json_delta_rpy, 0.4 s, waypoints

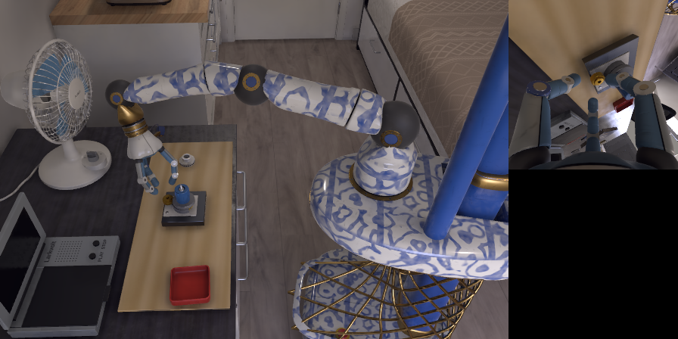R 625 90 75, -35 26 -90, -73 53 44, 44, tips 0 -30 147, 26 15 146, -26 15 146. Base. Camera 211 856 911, 15 -71 -69, -98 -20 -1

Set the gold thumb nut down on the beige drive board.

{"arm": {"position": {"x": -12.2, "y": 10.6, "z": -39.7}, "rotation": {"roll": -4.1, "pitch": 3.1, "yaw": 0.9}, "thumb": {"thumb_x": 0.0, "thumb_y": -0.1, "thumb_z": 0.0}, "index": {"index_x": -0.6, "index_y": 0.1, "index_z": 0.0}, "middle": {"middle_x": 0.5, "middle_y": -0.2, "middle_z": 0.0}}}
